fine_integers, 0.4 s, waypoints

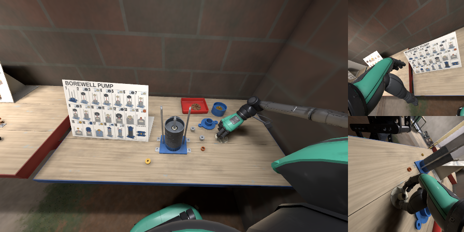R 379 -441 774, 11 3 -99, -14 99 2, 35, tips 15 22 124, 23 72 126, 6 71 125, -10 40 66, -22 39 59. L 425 247 1210, 0 0 -100, -100 0 0, 96, tips 15 12 123, 21 -106 124, 4 -106 125, -13 -107 122, -28 -104 102. Base. Head -20 40. Camera 128 -29 1308, 64 -26 -72, -34 -94 4
37893,-44122,77368,-2167,30193,369,3453,1519,2220,12386,2332,7219,12555,635,7126,12496,-996,4022,6605,-2153,3910,5939,42541,24690,121025,-22194,22171,-17,9600,1506,1202,12308,2108,-10567,12423,399,-10620,12530,-1252,-10690,12154,-2812,-10439,10221,0,0,0,-3494,6993

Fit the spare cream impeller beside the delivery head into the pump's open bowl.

38006,-44163,76534,-2170,30166,338,3430,1529,2214,12387,2327,7156,12503,634,7113,12499,-1002,4027,6546,-2132,3913,5944,42562,24693,121012,-22196,22174,-12,9600,1506,1202,12308,2108,-10567,12423,399,-10621,12530,-1252,-10690,12154,-2812,-10439,10221,0,1,1,-3492,6991
